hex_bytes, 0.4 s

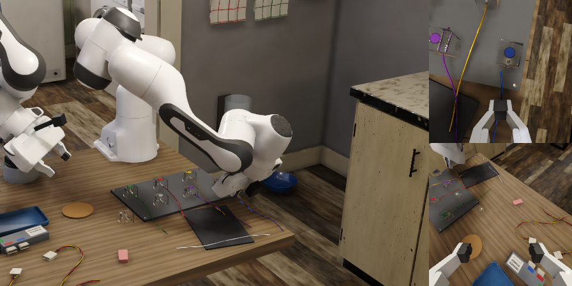R -352 751 1579, 75 64 -15, -19 -1 -98, 80. L 94 907 1769, -36 86 37, 71 0 70, 0. Camera 1823, 2 40 92, 100 -4 0

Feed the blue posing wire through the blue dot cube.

8017FF8018008008000007F37BD8306877C8A7CFA0
